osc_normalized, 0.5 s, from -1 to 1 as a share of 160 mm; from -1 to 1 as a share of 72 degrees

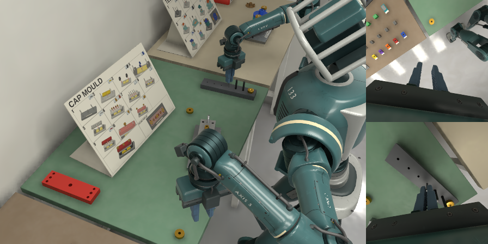R 412 -341 64, 0 0 -100, -51 -86 0, 4. L 220 479 301, 0 0 -100, -72 -70 0, 24. Base. Camera 61 967 1046, 29 -68 -68, -92 -40 1

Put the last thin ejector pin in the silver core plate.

[-0.026, 0.432, 0.299, -0.001, 0.000, -0.046, 1.00, 0.000, 0.000, 0.000, 0.000, 0.000, 0.000, 0.56, 0.000, 0.000, 0.000]
